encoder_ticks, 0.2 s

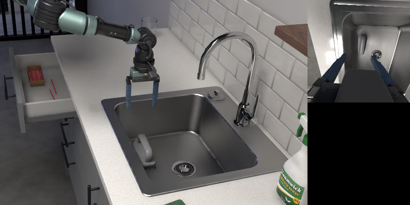R joints 81 91 -107 82 93 -73 -86, 423 -319 986, 0 0 -100, 100 -5 0, 80. Torso joints 700. Camera -10 -1503 1764, 32 79 -52, 94 -33 7
2971,3079,829,2985,3106,1219,1067,80,700

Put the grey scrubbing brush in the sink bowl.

2990,3098,848,3009,3119,1197,1068,80,700
